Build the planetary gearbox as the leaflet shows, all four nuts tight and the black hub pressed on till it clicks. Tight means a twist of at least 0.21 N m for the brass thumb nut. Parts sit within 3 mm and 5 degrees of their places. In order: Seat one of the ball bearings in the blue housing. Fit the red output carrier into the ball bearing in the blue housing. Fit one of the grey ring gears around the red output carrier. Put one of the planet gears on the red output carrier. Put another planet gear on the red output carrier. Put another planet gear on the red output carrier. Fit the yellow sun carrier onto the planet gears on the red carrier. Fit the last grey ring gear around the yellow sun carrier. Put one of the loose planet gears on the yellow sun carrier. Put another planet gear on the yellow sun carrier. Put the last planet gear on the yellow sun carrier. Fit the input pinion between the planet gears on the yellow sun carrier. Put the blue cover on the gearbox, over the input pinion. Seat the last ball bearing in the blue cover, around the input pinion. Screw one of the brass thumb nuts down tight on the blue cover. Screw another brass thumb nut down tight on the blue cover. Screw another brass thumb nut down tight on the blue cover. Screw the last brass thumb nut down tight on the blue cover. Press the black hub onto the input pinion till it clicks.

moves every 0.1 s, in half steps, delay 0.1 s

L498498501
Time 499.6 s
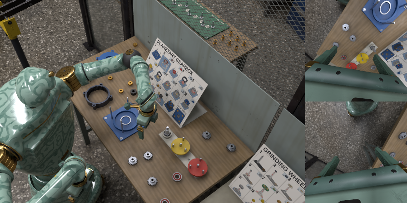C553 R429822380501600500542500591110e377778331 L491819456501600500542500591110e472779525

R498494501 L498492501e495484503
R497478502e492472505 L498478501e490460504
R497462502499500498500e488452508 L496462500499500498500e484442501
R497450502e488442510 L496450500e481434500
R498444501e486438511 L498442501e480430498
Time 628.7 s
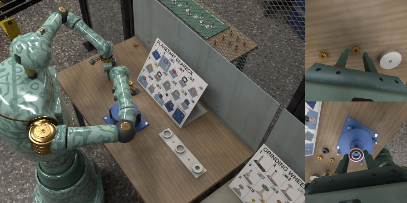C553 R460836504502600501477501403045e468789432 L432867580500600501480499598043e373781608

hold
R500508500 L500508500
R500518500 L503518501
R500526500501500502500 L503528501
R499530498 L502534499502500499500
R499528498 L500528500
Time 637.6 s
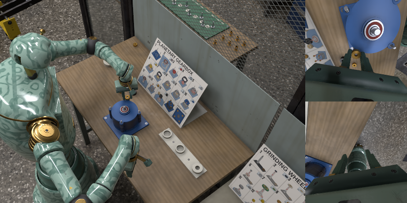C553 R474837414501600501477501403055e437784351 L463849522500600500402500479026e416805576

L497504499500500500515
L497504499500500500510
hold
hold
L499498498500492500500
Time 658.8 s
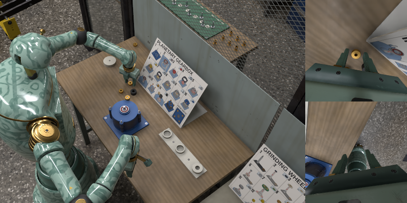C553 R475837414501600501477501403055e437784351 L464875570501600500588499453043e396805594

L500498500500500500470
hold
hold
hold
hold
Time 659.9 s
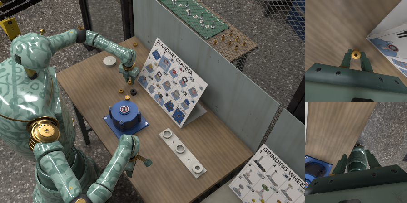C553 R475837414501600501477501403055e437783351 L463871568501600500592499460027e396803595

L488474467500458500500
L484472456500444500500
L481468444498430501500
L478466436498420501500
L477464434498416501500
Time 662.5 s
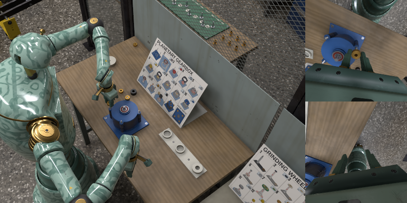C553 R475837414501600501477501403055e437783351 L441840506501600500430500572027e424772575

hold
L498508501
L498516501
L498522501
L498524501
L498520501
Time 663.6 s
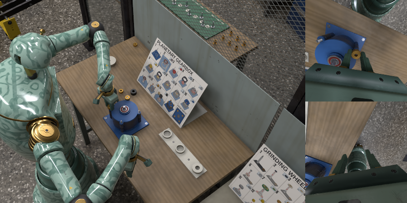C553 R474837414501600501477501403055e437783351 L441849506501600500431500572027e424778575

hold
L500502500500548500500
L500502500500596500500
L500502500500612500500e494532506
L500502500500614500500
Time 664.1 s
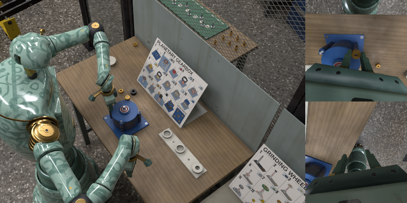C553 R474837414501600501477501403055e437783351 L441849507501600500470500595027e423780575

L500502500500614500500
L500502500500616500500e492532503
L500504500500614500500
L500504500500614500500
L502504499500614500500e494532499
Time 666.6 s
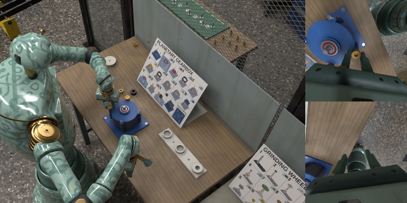C553 R475837414501600501477501403055e437784351 L441849506501600500401501516027e413817569

hold
L500504500500502500514
L500504500500502500509
hold
hold
L497498499
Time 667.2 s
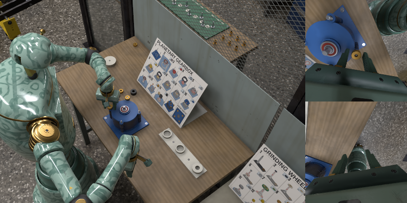C553 R475837414501600501477501403055e437784351 L441850507501600500401501517041e413818569

hold
hold
hold
L500500500500472500500
L500500500500424500500
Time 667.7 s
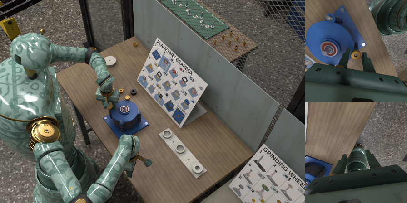C553 R475837414501600501477501403055e437784351 L441849506501600500402501517036e413818569

L498498501500394500500
L498498501500386500500e510468515
L500498500499386498500
L500498500499382498500
L500498500500384500500e511472510
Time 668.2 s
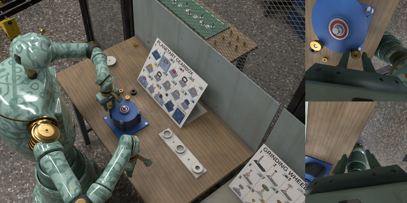C553 R475837414501600501477501403055e436783351 L441849506501600500428501431036e416809573

L500498500498384501500
L498498501498386501500
L498498501500386500500e509470506
L500498500500384500500
L500498500500384500500
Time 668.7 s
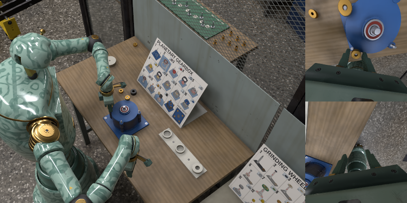C553 R475837414501600501477501403055e437784351 L441849507501600500531499405036e418801575

L500498500500384500500e507474503
L500498500500386500500
L498500501498384501500
L500498500498384501500
L500498500500384500500e507474500
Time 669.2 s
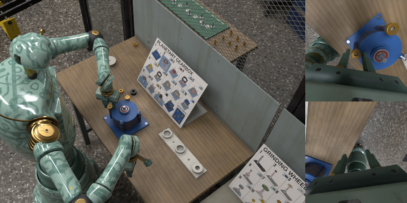C553 R475837414501600501477501403055e436783351 L441849507501600500599499486036e420793576

L500498500500386500500
L497498499500386500500
L497498499500384500500e506474498
L500498500498382501500
L500498500498382501500
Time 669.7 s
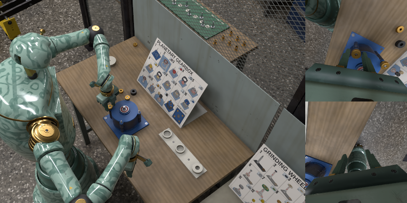C553 R475837414501600501477501403055e437783351 L441849507501600500557499582036e422785576

L498500501500412500478
L500498500500458500500
L500498500
hold
L500498500500528500500
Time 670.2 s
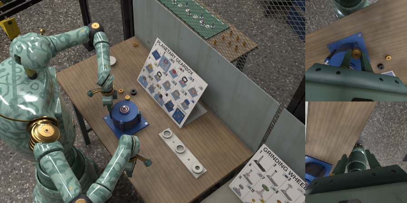C553 R474837414501600501477501403055e437783351 L441849507501600500496500600027e423780575

L500498500500574500500e495524503
L500498500500604500500
L500498500500614500500
L500498500500616500500
L500498500500618500500e494530502
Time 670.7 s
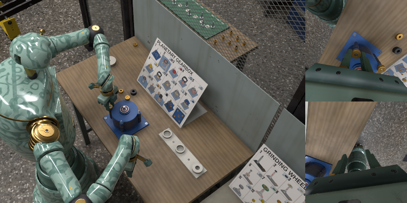C553 R475837414501600501477501403055e436783351 L441849507501600500562500579027e422786576

L500498500500616500500
L500498500500614500500
L500498500500614500500
L500500500500616500500e492532498
L500500500500616500500
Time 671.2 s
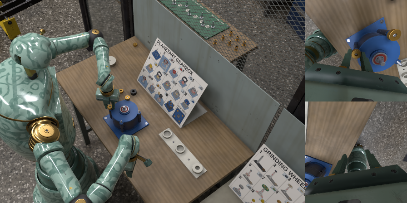C553 R474837414501600501477501403055e437784351 L441849507501600500598499478027e421793576

L500500500500616500500
L500500500500616500500e492530495
L500500500500616500500
L500500500500618500500e490532492
L500500500500616500500
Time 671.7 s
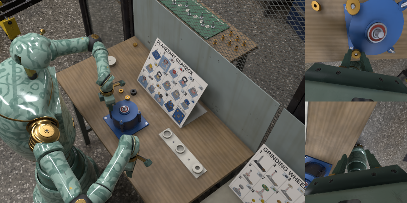C553 R475837414501600501477501403055e437784351 L441849507501600500523500403027e418801575

L500500500500614500500
L500500500500614500500e491534489
L499500498500616500500
L499500498500618500500
L499500498500616500500e487534487
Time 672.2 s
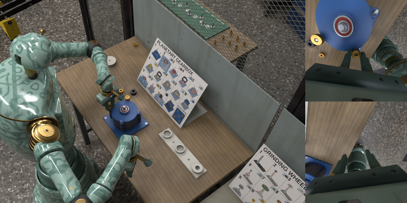C553 R475837414501600501477501403055e437784351 L441849507501600500422501437027e416810573

L499500498500618500500
L499500498498588501500
L499500498498540501500
hold
hold
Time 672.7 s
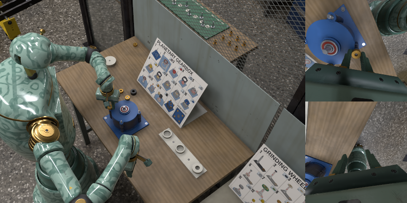C553 R474837414501600501477501403055e437783351 L441849507501600500401501517027e413816570

L499500498500500500515
L499500498500500500509
hold
hold
L498498501498492501500
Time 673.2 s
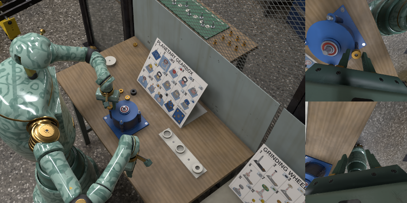C553 R475837414501600501477501403055e437784351 L441849507501600500401501517036e413816570

L498498501500450500500e503492505
L500500500500406500500
L500500500500388500500
L500498500500384500500e511466514
L500498500500384500500
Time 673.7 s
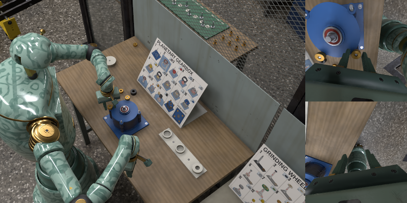C553 R475837414501600501477501403055e437784351 L441849507501600500409501459036e415812572

L498498501500384500500
L498498501499384498500e508472509
L500498500500384500500
L499500498500384500500
L500500500500384500500e508474505
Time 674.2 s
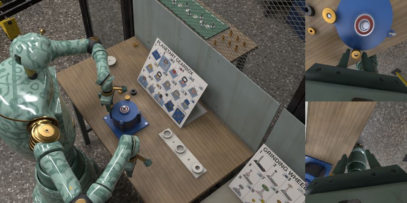C553 R474837414501600501477501403055e437784351 L441849507501600500498500400036e418803575

L500498500500384500500
L498498501500386500500
L498498501500384500500e507474503
L500498500500384500500
L500498500500384500500
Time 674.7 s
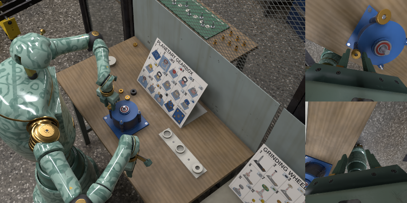C553 R475837414501600501477501403055e437784351 L441849507501600500589499454036e420795576

L500500500500384500500e506474501
L499500498500386500500
L497498499500384500500
L498498501500384500500e506476501
L500498500498384501500
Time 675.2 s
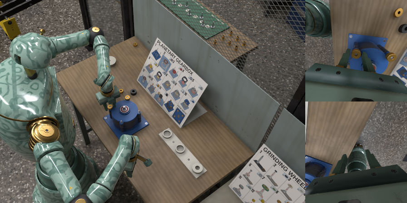C553 R475837414501600501477501403055e437783351 L441849507501600500580499560036e422787576

L500500500498384501500
L500498500500394500478
L498498501500434500500
L498498501500476500500
hold
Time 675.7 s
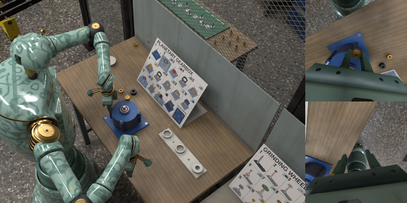C553 R475837414501600501477501403055e437784351 L441849507501600500498500600026e423781576

L497498499500510500500
L497498499500552500500e495520503
L497498499500594500500
L497498499500612500500
L498498501500616500500
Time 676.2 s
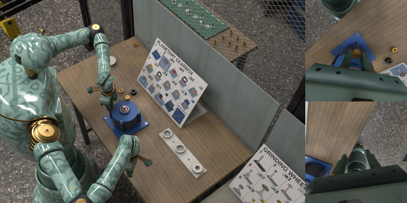C553 R475837414501600501477501403055e436783351 L441849507501600500533500595026e423784576

L498498501500618500500
L498498501500618500500e494532502
L498500501500616500500
L498500501500616500500
L498500501500616500500
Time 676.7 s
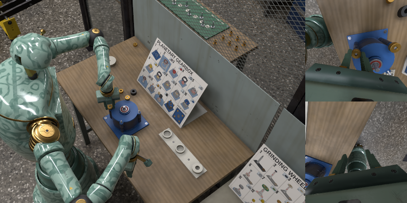C553 R475837414501600501477501403055e437784351 L441849506501600500599499512026e421791576

L500500500500616500500e492532498
L500500500500618500500
L500500500500618500500
L500500500500616500500e490530495
L500500500500616500500
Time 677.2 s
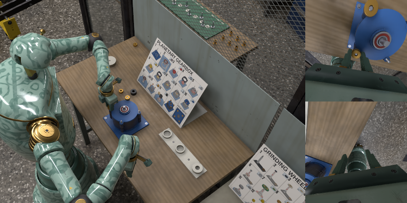C553 R474837414501600501477501403055e437784351 L441849507501600500554499416026e419799576

L500500500500616500500
L500500500500614500500e492532491
L502500499500616500500
L502500499500618500500
L501500497499616498500e488536489
